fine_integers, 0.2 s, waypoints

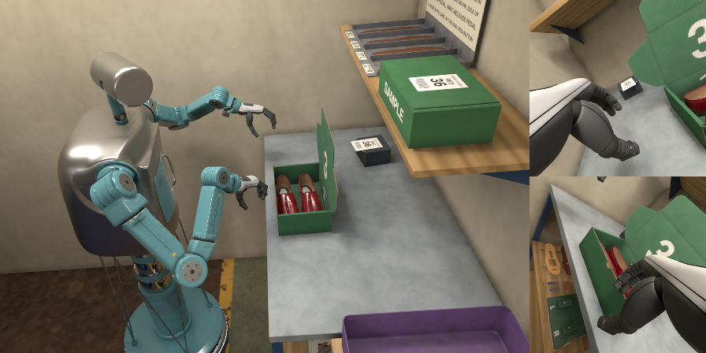R 429 -61 982, 13 7 -99, 81 57 14, 52, tips 15 13 124, 21 80 125, 4 81 125. L 507 301 1044, 34 -21 -92, -94 -15 -31, 60, tips 15 -9 125, 21 -84 126, 4 -85 125. Base. Camera 446 -1170 1901, 2 80 -60, 99 -9 -8
42854,-6089,98168,14143,27105,1854,5238,1527,1313,12433,2100,8026,12528,412,8076,12523,50676,30135,104392,-22499,20022,-6124,6029,1509,-910,12455,2064,-8420,12562,417,-8458,12541,0,0,0

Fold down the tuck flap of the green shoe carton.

46731,-5788,101617,14132,25981,3449,7545,1527,-87,12433,2099,9426,12529,412,9376,12523,55665,30346,105645,-20808,20691,-6956,8265,1509,390,12455,2064,-9820,12562,417,-9758,12541,-4,-2,2
